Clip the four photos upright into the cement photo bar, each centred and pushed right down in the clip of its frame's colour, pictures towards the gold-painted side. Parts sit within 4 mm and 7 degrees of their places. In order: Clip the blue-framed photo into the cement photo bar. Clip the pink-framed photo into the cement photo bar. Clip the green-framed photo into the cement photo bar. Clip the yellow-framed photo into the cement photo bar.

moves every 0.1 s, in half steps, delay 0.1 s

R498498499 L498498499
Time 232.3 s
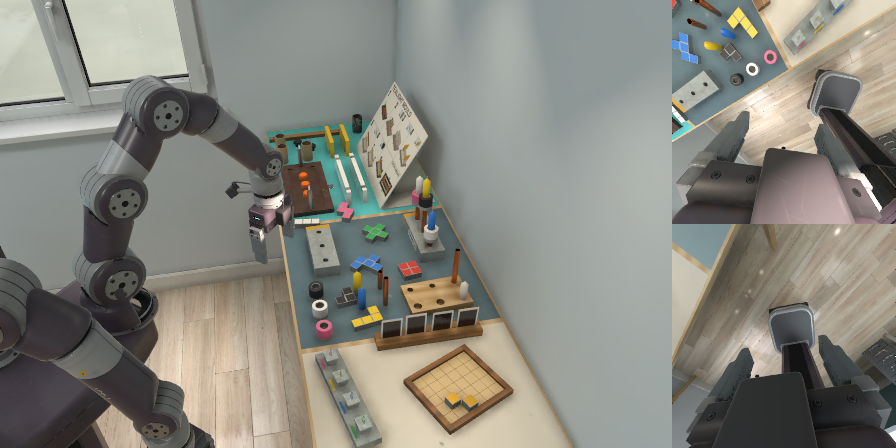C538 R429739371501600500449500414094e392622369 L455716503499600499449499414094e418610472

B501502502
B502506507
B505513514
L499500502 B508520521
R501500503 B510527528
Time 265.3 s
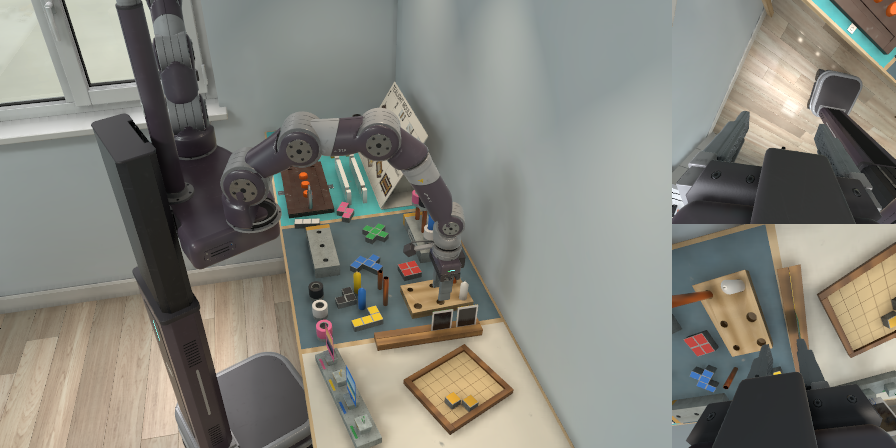C538 R556764511500600500516500401036e515651515 L370716685500600499554499416094e382611638

R502514478
R505530468
R506542462499502498495
R503550473
R502552487500500500495
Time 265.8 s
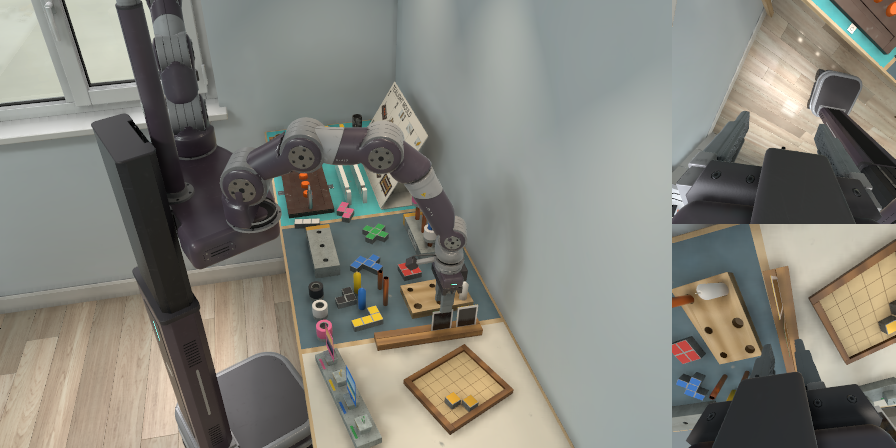C538 R557773504500600500515500401031e517659511 L370716685500600499554499416094e382611638

R499544498
R497534499499500498495
R497522499
R497514499499500498495
hold
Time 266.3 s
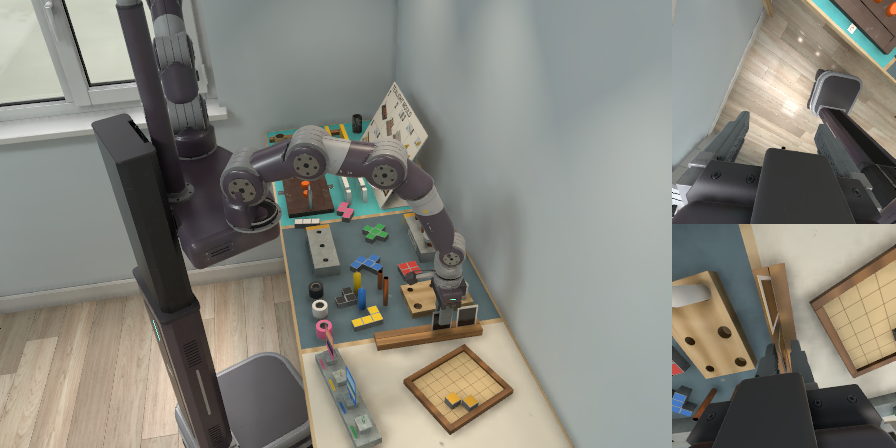C538 R557782504500600500515500401016e518667510 L370716685500600499554499416094e382611638

R500502500500500500496
R500498500
R499498498502500499497
hold
R497498499500500500497
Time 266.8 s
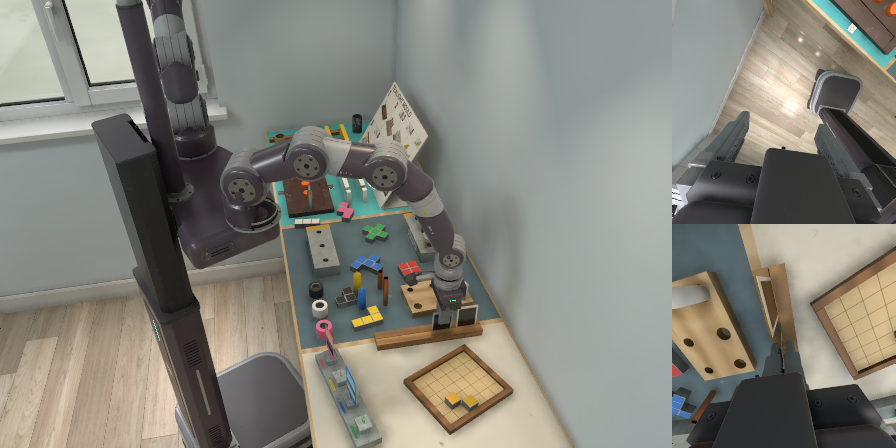C538 R557782504500600500515500401008e518667510 L370716685500600499554499416094e382611638

hold
hold
hold
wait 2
R499484498
R499468498
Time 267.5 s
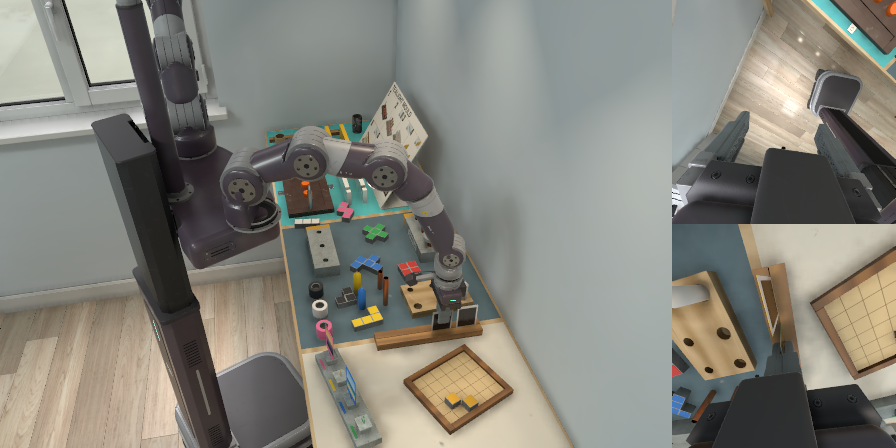C538 R557781504500600500515500401004e518666510 L370716685500600499554499416094e382611638

R499442498
R497418499500498500500
R496396497500482500500
R491388491501466502500
R479390475501454502500
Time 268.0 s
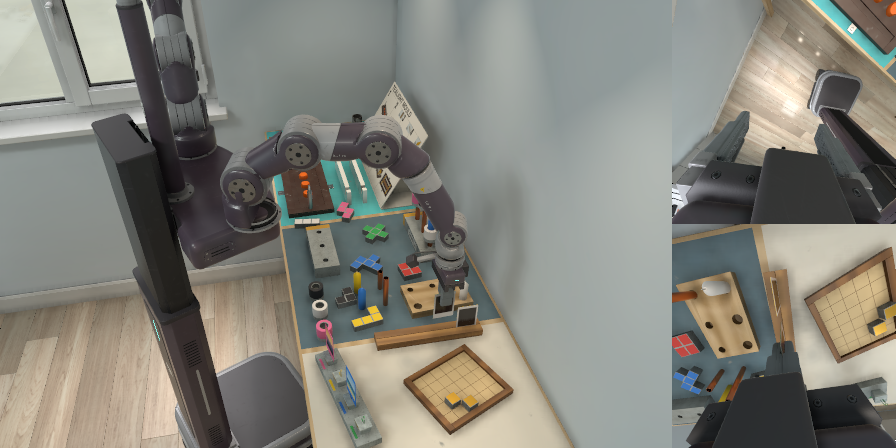C538 R557763504501600500523499403004e515653511 L370716685500600499554499416094e382611638

R467400457501448502500
R451426433501446502500
R440452417501446502500
R432476407500446500500
R428492405498446501500
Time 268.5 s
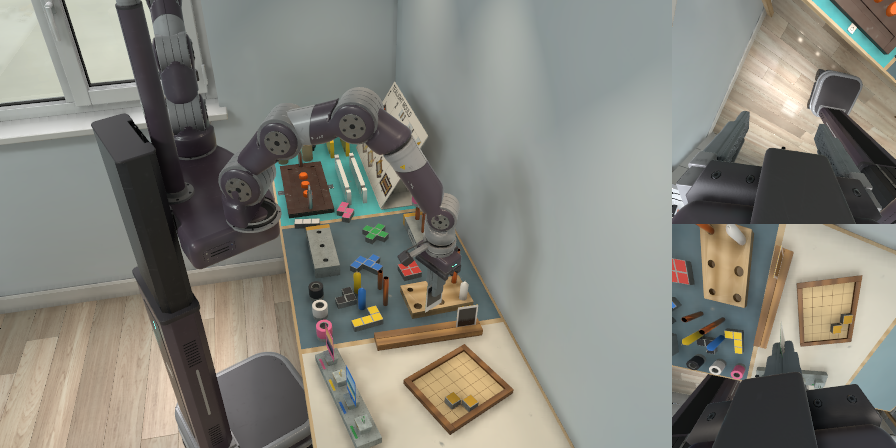C538 R544743487501600501568500426004e502633501 L370716685500600499554499416094e382611638

R428498405498446501500
R428500405500446500500
R427500403500446500500
R427500403498446501500
R428500405498446501500
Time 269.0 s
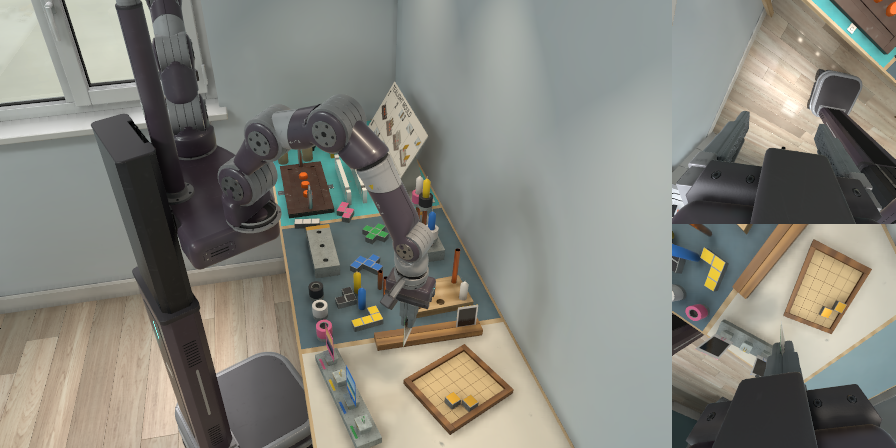C538 R525743462501600501594500466004e492630486 L370716685500600499554499416094e382611638

R427500406498446501500
R428502408499448498500
R430508408499448498500
R438532418498446501500
R448558433498448501500
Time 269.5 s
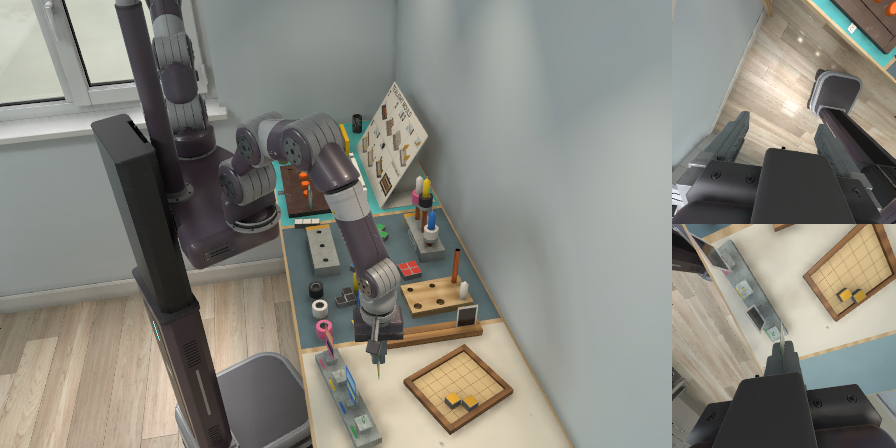C538 R507745439501600501599499513004e482633472 L370716685500600499554499416094e382611638

R466574455498458501500
R482572476497470499500
R493558492497482499500
R497538499
R498518501
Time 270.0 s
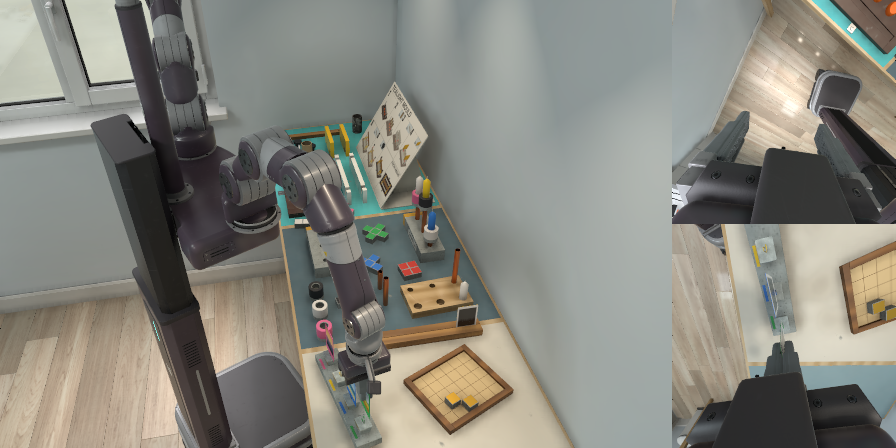C538 R503761433500600500593500536004e482645464 L370716685500600499554499416094e382611638

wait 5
R501500502
hold
hold
hold
R496504500
R495512498
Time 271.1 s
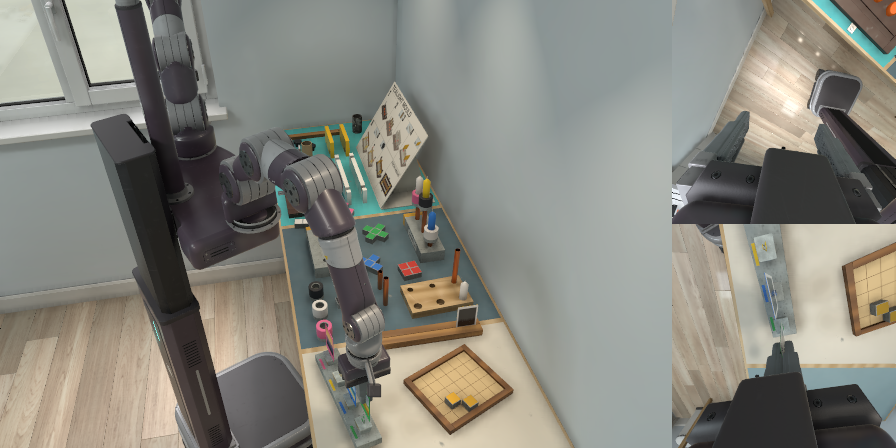C538 R503762433500600500593500536004e482646464 L370716685500600499554499416094e382611638

R495518498
R497518499
R498520501
R498522501
R498522501
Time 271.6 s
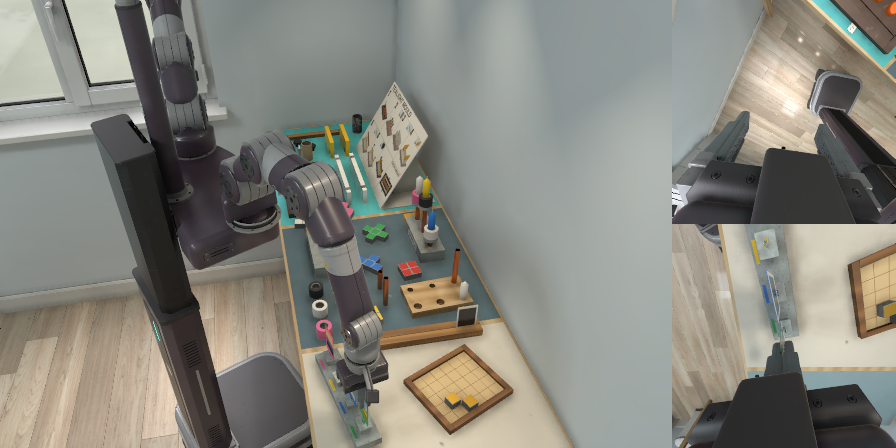C538 R502766433500600500593500536004e483649462 L370716685500600499554499416094e382611638

R500520500
R501516502
R501512502
R499508503
R500504500
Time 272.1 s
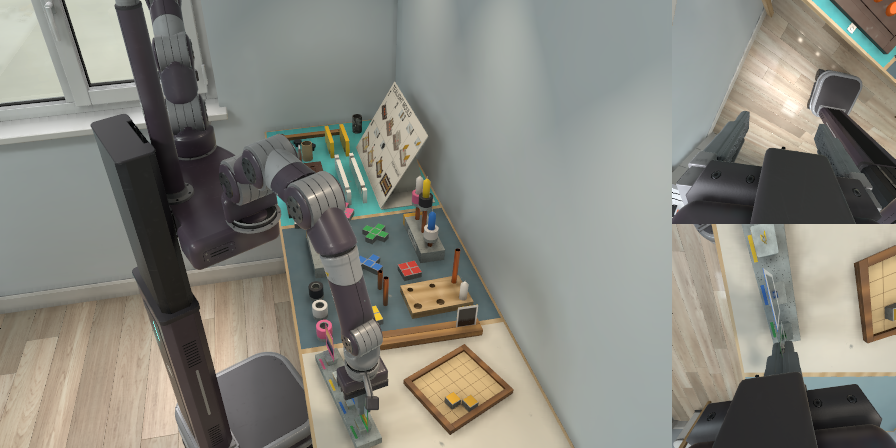C538 R502771433500600500593500536004e484654461 L370716685500600499554499416094e382611638

hold
hold
R499502498
R499500498500500500520
hold
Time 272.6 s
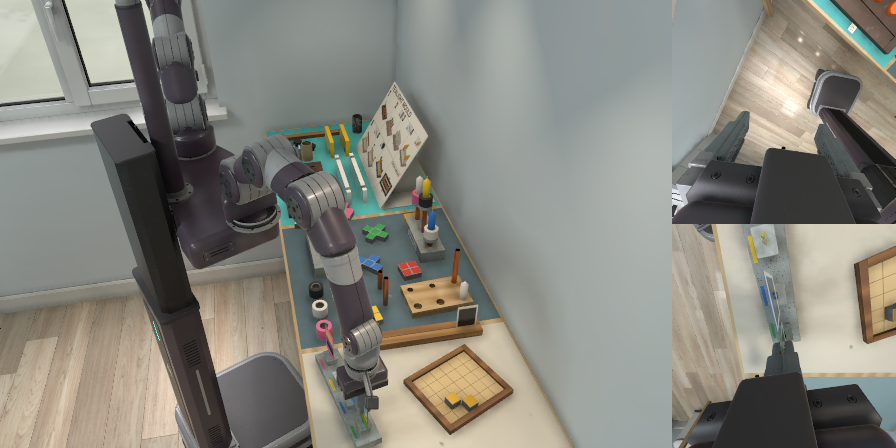C538 R502771433500600500593500536006e484654461 L370716685500600499554499416094e382611638

hold
hold
hold
hold
hold
R500482500
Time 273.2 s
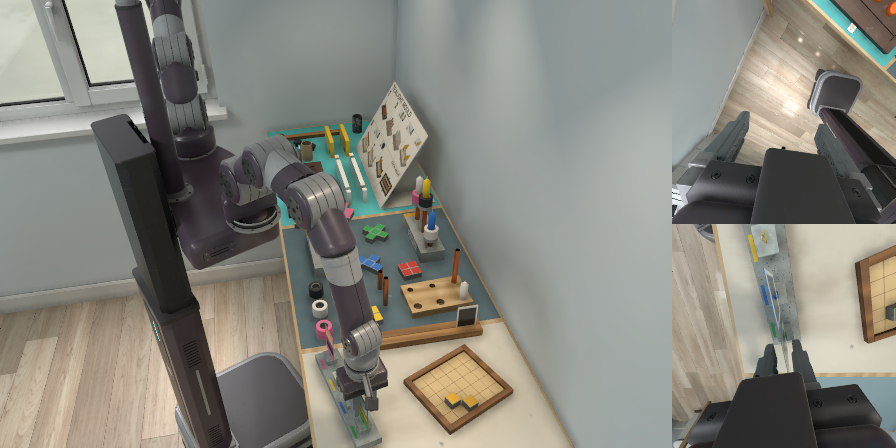C538 R502772433500600500593500536024e484654461 L370716685500600499554499416094e382611638

R501460502
R507432508500508500500
R515418519500518500500
R535430542501532502500
R556458567501544502512
